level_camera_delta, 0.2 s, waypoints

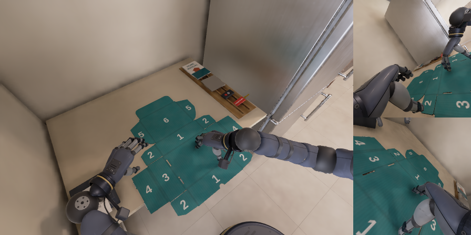R 119 652 316, 1 100 -1, -77 2 64, 96, tips 15 -12 123, 21 102 125, 4 106 125, -13 107 122, -28 104 102. L -137 558 260, 32 77 55, -31 63 -71, 78, tips 15 0 125, 21 -92 126, 4 -95 126, -12 -94 122, -28 -95 107. Base. Camera 1474, -1 79 61, 100 2 0

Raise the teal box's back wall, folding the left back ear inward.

R500510502500501500500t500500500i500504499m500500500r500500500 L499502499505512501482t500490499i500509500m499512499r500512500l500509503 B500500500
